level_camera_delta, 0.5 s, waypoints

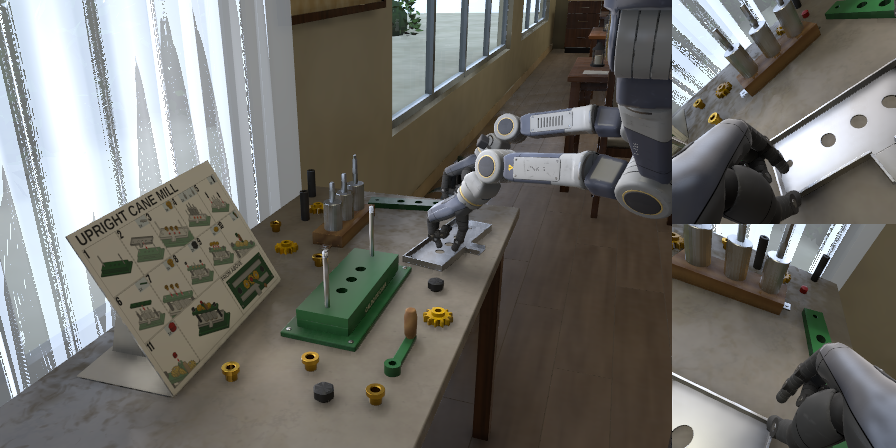R 287 566 1515, -15 97 -20, -81 0 58, 6, tips 14 32 125, 15 61 125, 6 44 74, -10 40 66, -21 39 60. L 230 565 1258, 5 100 7, 82 0 -58, 9, tips 15 -32 124, 15 -69 126, 7 -43 74, -10 -40 66, -21 -39 59. Base. Camera 622, -1 37 93, 100 3 0

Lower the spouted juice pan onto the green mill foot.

R501537500499500500494t501505500i501496500m500500500r500500500l501501499 L498537499500500500498t500497500i500500500m500500500r500500500l500500499 B500500500
